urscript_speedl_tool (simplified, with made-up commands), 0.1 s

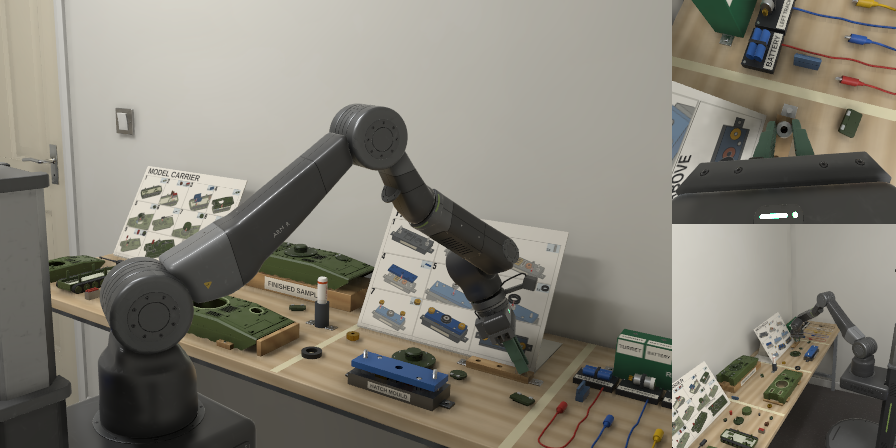R 377 561 1260, 48 87 -13, -25 0 -97, 23. Base. Camera 593, 1 22 97, 100 -2 0

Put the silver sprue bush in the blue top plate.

speedl(in_tool([0.030, 0.001, -0.053, 0.00, 0.00, 0.00]), a=5)
rq_move(255)
set_base([0.000, 0.000, 0.00])
